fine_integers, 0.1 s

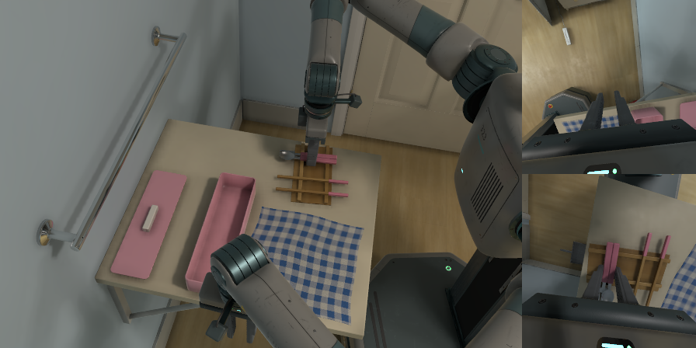R 436 -238 23, 0 0 -100, 14 99 0, 27. L 624 266 111, 0 0 -100, 96 -29 0, 26. Base. Camera 616 648 1057, -3 -62 -78, -100 3 2
43593,-23822,2254,-2281,-31326,36,2712,62398,26632,11134,25185,18740,58,2607,0,0,0

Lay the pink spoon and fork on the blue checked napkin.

43595,-23836,4864,-2255,-31336,29,0,62400,26628,11132,25185,18738,59,2607,1,-6,1
